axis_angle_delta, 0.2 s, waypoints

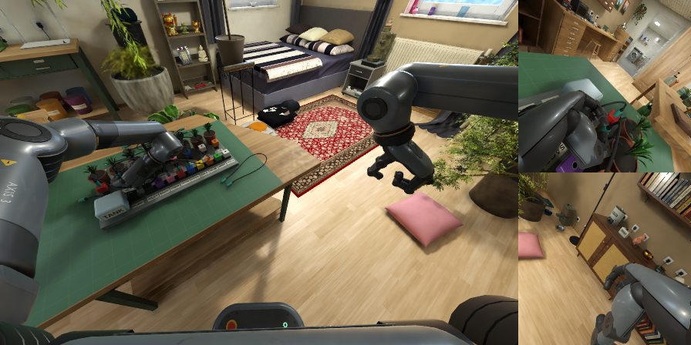R 389 -339 193, 0 -1 -100, -57 -82 1, 28, tips 17 16 107, 27 77 109, 6 44 74, -13 41 66. L 546 489 66, 22 90 -39, 96 -12 26, 0, tips 15 -35 107, 25 -54 110, 6 -45 64, -14 -43 56. Base. Head -1 47. Camera 126 -4 529, 68 -2 -73, -3 -100 0

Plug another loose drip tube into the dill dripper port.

right position: 0.2 0.2 0.0; rotation: -0.61 0.79 0.01 0.2; gripper: 2.8; thumb: 0.1 -0.1 0.0; index: 0.0 0.0 0.0; middle: 0.0 0.0 0.0; ring: 0.0 0.0 0.0
left position: -0.1 -0.2 -1.2; rotation: -0.34 0.91 -0.23 1.0; thumb: 0.8 -2.8 -1.9; index: -0.2 2.5 -2.3; middle: 0.0 -0.1 0.0; ring: 0.0 0.0 0.1
base: 0.0 0.0 0.0
